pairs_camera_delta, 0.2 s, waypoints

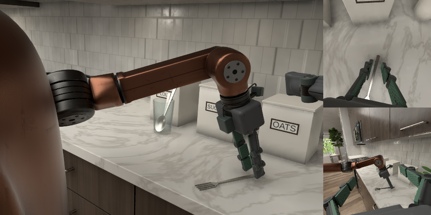R 215 -48 355, -32 -19 93, 93 -26 27, 138. L 223 144 721, 32 86 40, 42 25 -87, 30. Camera 352, 4 -96 -26

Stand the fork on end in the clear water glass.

R: position x=+0 y=+0 z=+0 | L: position x=+0 y=+10 z=+4 rotation rx=+0.0 ry=+0.0 rz=-0.1 grip=-8
